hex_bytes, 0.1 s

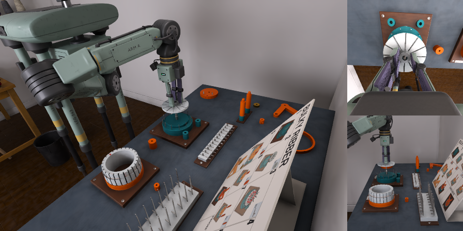R -40 376 668, 0 100 0, -57 0 -82, 25. Base. Camera 516, -6 55 83, 99 11 0

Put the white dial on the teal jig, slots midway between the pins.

800800852800800800E2C800800800
